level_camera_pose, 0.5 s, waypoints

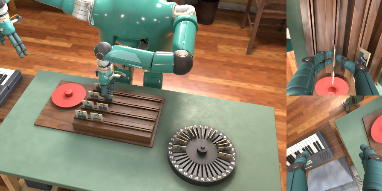R -587 846 1141, 0 100 0, 80 0 -60, 126, tips 0 -75 146, 12 74 147, -12 74 147. L -151 963 962, 0 100 0, -23 0 -97, 7, tips 0 13 145, 12 -11 147, -12 -12 146. Base. Camera 1039, 0 71 70, 100 0 0
R353712535500600500580500440126t500500500i500500500m500500500 L462741491500600500477500403007t500500500i500500500m500500500 B500500500

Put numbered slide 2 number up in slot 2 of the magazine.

L463735490500600500477500403001t500498500i500503499m500507500
